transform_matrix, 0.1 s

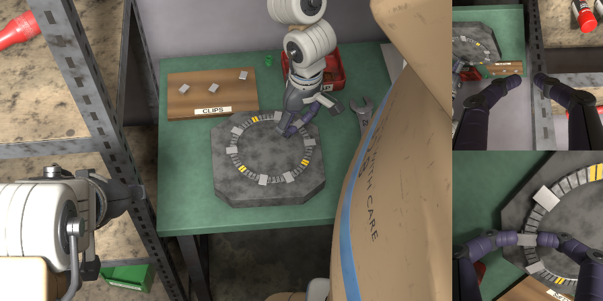R 192 -361 37, 2 2 -100, 58 81 3, 18, tips 0 -18 130, 0 16 130. L 420 -32 289, 15 -54 -83, 97 26 0, 14, tips 0 15 146, 0 -15 147. Base. Camera 168 264 896, 15 -53 -83, -98 -19 -6
right matrix: -0.814 0.580 0.017 0.192 0.580 0.814 0.019 -0.361 -0.003 0.025 -1.000 0.037; gripper: 0.018; thumb: 0.000 -0.018 0.130; index: 0.000 0.016 0.130
left matrix: -0.216 0.966 0.145 0.420 0.801 0.260 -0.538 -0.032 -0.558 0.000 -0.830 0.289; gripper: 0.014; thumb: 0.000 0.015 0.146; index: 0.000 -0.015 0.147
base: 0.000 0.000 0.000

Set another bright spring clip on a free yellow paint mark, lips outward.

right matrix: -0.814 0.581 0.017 0.192 0.581 0.814 0.020 -0.361 -0.003 0.026 -1.000 0.037; gripper: 0.003; thumb: 0.000 -0.016 0.129; index: 0.000 0.012 0.128
left matrix: -0.216 0.966 0.145 0.420 0.802 0.260 -0.538 -0.032 -0.557 0.000 -0.830 0.289
